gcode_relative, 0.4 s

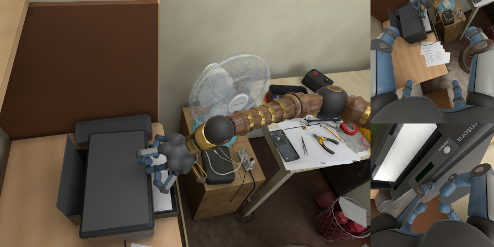R 884 88 924, 53 46 -71, 54 47 70, 20, tips 0 -5 181, 34 0 132, 0 35 132, -34 0 132. L 505 457 1237, 40 -53 -75, -46 -82 34, 195, tips 0 110 179, 110 0 179, 0 -110 179, -110 0 179. Camera 656 357 1663, 25 -54 -80, -84 -53 9

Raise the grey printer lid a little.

T1 G91 G1 X4.8 Y3.1 Z39.5 A0.0 B0.0 C-0.1 S14.5
T1 M100 (thumb) 0.0 2.8 -0.3
T2 G91 G1 X0.4 Y-1.2 Z0.0 A0.0 B0.0 C-0.1 S195.4
